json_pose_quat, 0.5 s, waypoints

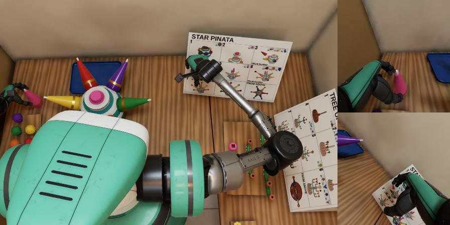R 477 -266 233, 0 -1 -100, 97 25 0, 69, tips 15 5 125, 24 89 125, 7 89 125, -10 40 66, -21 39 59. L 476 455 81, 20 -42 -89, -90 -43 0, 63, tips 15 -8 124, 24 -86 126, 7 -86 125, -10 -40 66, -21 -39 60. Base. Camera -131 -160 1312, 38 0 -92, -2 -100 0
{"right": {"position": [0.477, -0.266, 0.233], "rotation": [0.005, 0.613, 0.790, -0.005], "gripper": 0.069, "thumb": [0.015, 0.005, 0.125], "index": [0.024, 0.089, 0.125], "middle": [0.007, 0.089, 0.125], "ring": [-0.010, 0.040, 0.066], "little": [-0.021, 0.039, 0.059]}, "left": {"position": [0.476, 0.455, 0.081], "rotation": [0.129, 0.820, -0.520, 0.201], "gripper": 0.063, "thumb": [0.015, -0.008, 0.124], "index": [0.024, -0.086, 0.126], "middle": [0.007, -0.086, 0.125], "ring": [-0.010, -0.040, 0.066], "little": [-0.021, -0.039, 0.060]}, "base": [0.000, 0.000, 0.000]}

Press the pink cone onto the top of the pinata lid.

{"left": {"position": [0.479, 0.446, 0.054], "rotation": [0.128, 0.820, -0.520, 0.201], "gripper": 0.047, "thumb": [0.015, -0.016, 0.124], "index": [0.024, -0.076, 0.126], "middle": [0.007, -0.077, 0.125], "little": [-0.021, -0.039, 0.059]}}
